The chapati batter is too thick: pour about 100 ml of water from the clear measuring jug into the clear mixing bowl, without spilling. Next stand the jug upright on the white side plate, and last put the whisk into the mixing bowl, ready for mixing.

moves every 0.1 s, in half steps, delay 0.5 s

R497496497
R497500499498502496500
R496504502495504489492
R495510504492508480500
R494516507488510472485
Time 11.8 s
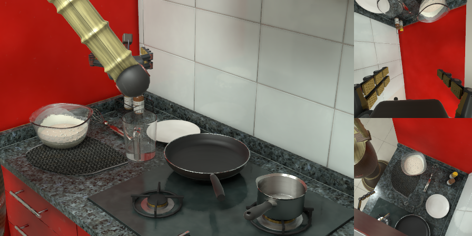C525 R456625628479508597402495479132e399543572

R493522509485514463500
R494528511478516453483
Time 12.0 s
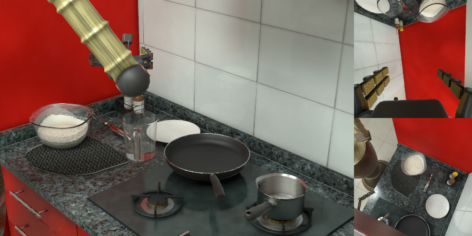C525 R456625627479508597402496480132e399543572

R492534512471518445500
R493540514465516443481
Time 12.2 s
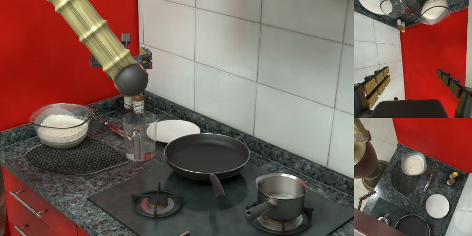C525 R456627628482512598402502482124e397541573

R491542515461514443500
R492542516455510445479
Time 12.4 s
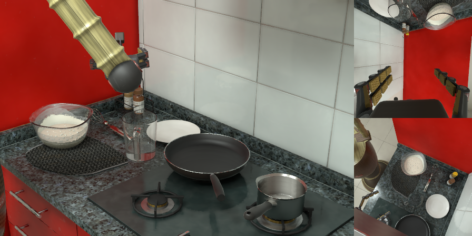C525 R455629629489519598402513486115e393539573

R489544515452506447500
R488544518448504448476
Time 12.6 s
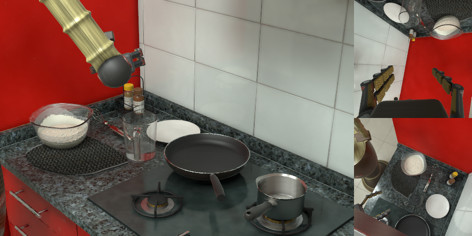C525 R455633631500530596405531490104e386534575

R486548519445500451500
R486550519442496455476
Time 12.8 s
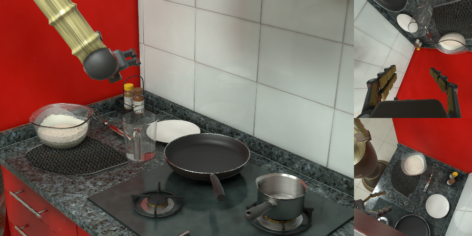C525 R454639633515544589415552488090e378531578

R486554519442492459500
R485558521441488462471
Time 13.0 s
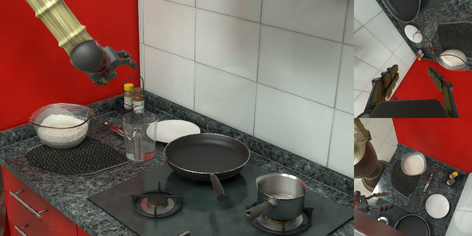C525 R454643635523552582423562482080e369527582

R486562523440484465500
R487564525439482469500
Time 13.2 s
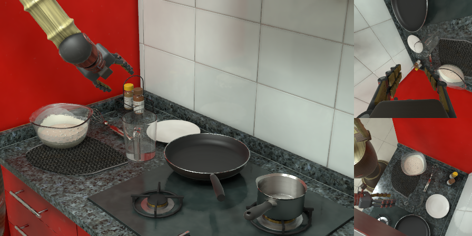C525 R452648637533562571435570469064e361526585

R487568525442480470491
R491572525443480472500
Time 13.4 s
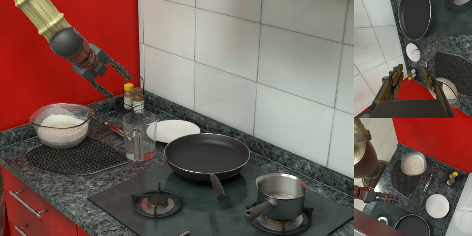C525 R451654639541570558446570453052e355526588

R493576525444480476500
R499576524446480479500
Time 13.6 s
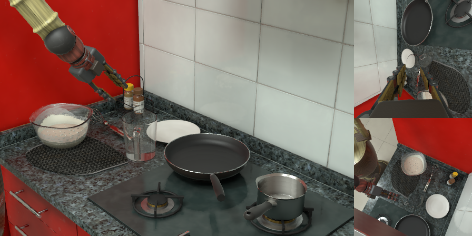C525 R450661641548576544458564436035e351529590

R503574523449482482500
R507564521456484488500
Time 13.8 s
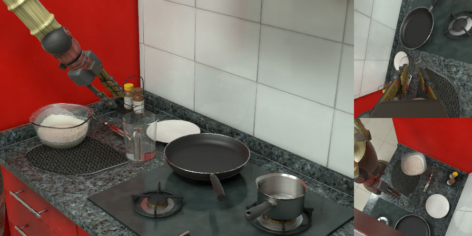C525 R449668644553579531469552420027e348537592

R505550517466488491500
R502534510478492494500
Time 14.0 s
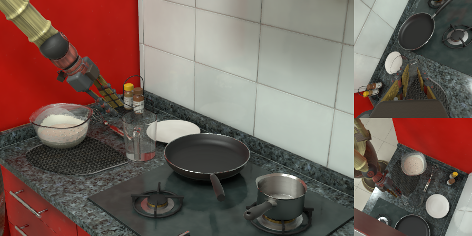C525 R449676646558579518479536409026e347547594

R497520503488494496500
R498504501495496498500
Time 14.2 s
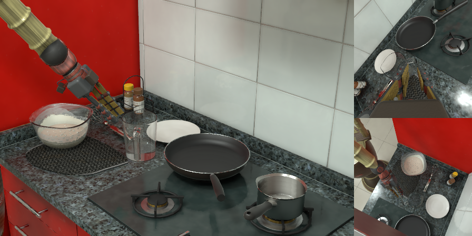C525 R449684648562578507487519403026e350554600

hold
hold
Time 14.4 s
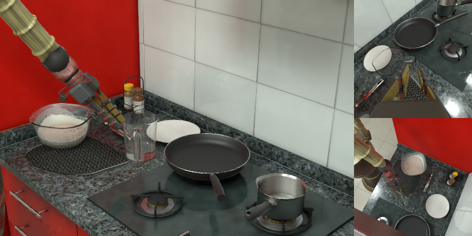C525 R450690650564577499492506401026e355557606

hold
hold
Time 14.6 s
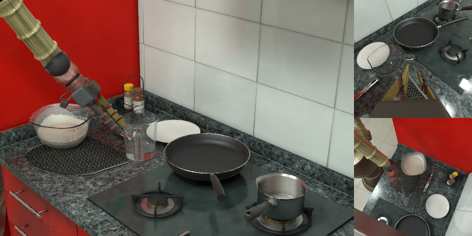C525 R450693651565576496494501400026e356559608

hold
R496496495
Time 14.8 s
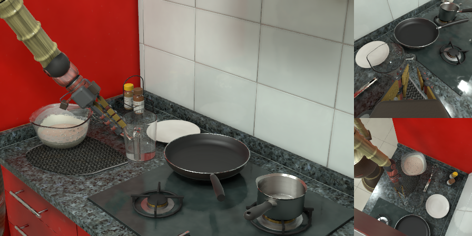C525 R450693651565576496495500400026e356559609

R496494495
hold
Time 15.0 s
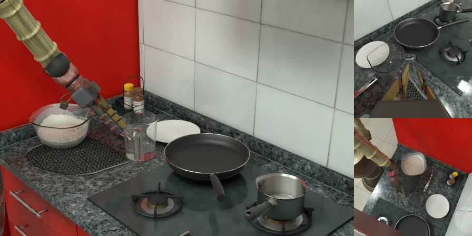C525 R451693651565576496495500400026e356560609

hold
hold
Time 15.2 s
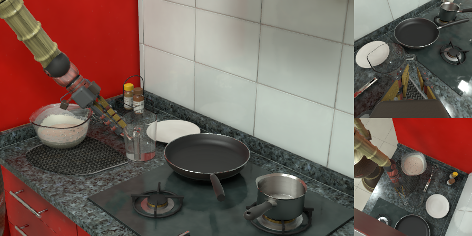C525 R451693651565576496495500400026e356560609

R508508492
R518522486
